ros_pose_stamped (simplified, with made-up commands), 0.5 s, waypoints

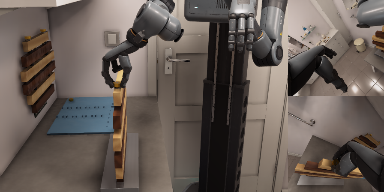R 701 -74 350, -1 0 -100, 23 -97 0, 17, tips 16 30 123, 25 62 124, 6 64 125, -14 42 57. L 509 216 464, 0 0 -100, -94 -33 0, 96, tips 17 13 122, 29 -106 123, 6 -107 125, -18 -107 121. Camera 1424 490 627, -79 -51 -33, -54 84 -2
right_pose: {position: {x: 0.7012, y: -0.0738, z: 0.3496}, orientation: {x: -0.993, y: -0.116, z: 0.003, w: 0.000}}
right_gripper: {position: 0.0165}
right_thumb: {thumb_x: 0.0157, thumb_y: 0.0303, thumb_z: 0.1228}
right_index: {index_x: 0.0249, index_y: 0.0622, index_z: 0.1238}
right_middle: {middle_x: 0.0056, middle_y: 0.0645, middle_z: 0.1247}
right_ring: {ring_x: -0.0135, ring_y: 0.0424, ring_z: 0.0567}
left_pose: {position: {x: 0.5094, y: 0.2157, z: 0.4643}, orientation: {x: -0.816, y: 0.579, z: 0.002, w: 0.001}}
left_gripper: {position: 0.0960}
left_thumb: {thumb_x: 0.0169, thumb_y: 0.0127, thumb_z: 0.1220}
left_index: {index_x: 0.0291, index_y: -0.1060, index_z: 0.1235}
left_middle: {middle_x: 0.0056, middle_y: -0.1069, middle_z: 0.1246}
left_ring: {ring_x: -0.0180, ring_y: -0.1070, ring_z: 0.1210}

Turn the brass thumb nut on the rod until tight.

right_pose: {position: {x: 0.7001, y: -0.0745, z: 0.3496}, orientation: {x: -0.995, y: -0.100, z: 0.003, w: 0.001}}
right_gripper: {position: 0.0015}
right_thumb: {thumb_x: 0.0234, thumb_y: 0.0543, thumb_z: 0.1137}
right_index: {index_x: 0.0239, index_y: 0.0528, index_z: 0.1206}
right_middle: {middle_x: 0.0056, middle_y: 0.0504, middle_z: 0.1187}
right_ring: {ring_x: -0.0135, ring_y: 0.0431, ring_z: 0.0568}
left_pose: {position: {x: 0.5095, y: 0.2161, z: 0.4645}, orientation: {x: -0.815, y: 0.579, z: 0.001, w: 0.001}}
